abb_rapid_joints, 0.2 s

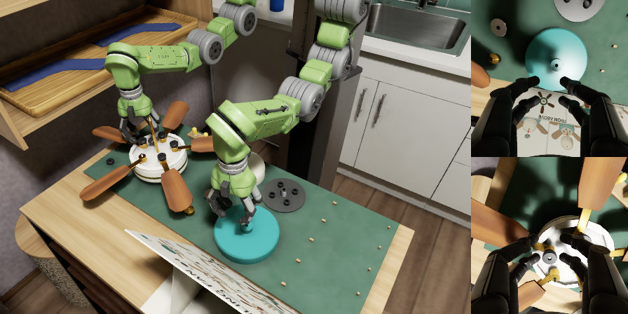R joints -14 15 51 46 122 146 -7, 577 -71 110, 0 0 -100, -80 60 0, 33, tips 18 -24 146, 18 24 147, -18 24 146, -18 -24 147. L joints 18 6 63 48 110 159 32, 535 348 139, 0 0 -100, -50 87 0, 31, tips 19 23 146, 18 -24 147, -18 -23 146, -18 24 147. Torso joints 733. Base. Camera 812 760 786, -41 -59 -69, -81 59 -3
T_ROB_R: MoveAbsJ [-14.3,15.4,50.8,45.7,121.7,145.7,-7.0], vmax, fine, tool0;
T_ROB_R: g_MoveTo 32.6;
T_ROB_R: Set_thumb [18.5,-24.3,146.3];
T_ROB_R: Set_index [18.4,24.4,146.5];
T_ROB_R: Set_middle [-18.4,24.2,146.2];
T_ROB_R: Set_ring [-18.4,-24.4,146.8];
T_ROB_L: MoveAbsJ [18.3,6.0,62.8,48.3,109.9,159.3,31.7], vmax, fine, tool0;
T_ROB_L: g_MoveTo 30.9;
T_ROB_L: Set_thumb [18.8,23.4,146.2];
T_ROB_L: Set_index [18.4,-23.5,147.0];
T_ROB_L: Set_middle [-18.4,-23.1,146.0];
T_ROB_L: Set_ring [-18.4,23.8,147.0];
Set_torso [733.2];
Set_base [0.0,0.0,0.0];

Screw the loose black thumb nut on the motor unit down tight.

T_ROB_R: MoveAbsJ [-13.8,16.2,52.8,40.9,124.7,141.8,-27.5], vmax, fine, tool0;
T_ROB_R: g_MoveTo 32.8;
T_ROB_R: Set_thumb [18.4,-24.5,146.1];
T_ROB_R: Set_index [18.4,24.4,146.3];
T_ROB_R: Set_middle [-18.4,24.2,146.1];
T_ROB_R: Set_ring [-18.4,-24.8,146.6];
T_ROB_L: MoveAbsJ [18.3,6.1,62.7,48.2,110.0,159.3,31.7], vmax, fine, tool0;
T_ROB_L: g_MoveTo 31.2;
T_ROB_L: Set_index [18.4,-23.4,147.0];
T_ROB_L: Set_middle [-18.4,-23.4,146.1];
T_ROB_L: Set_ring [-18.4,23.6,146.2];
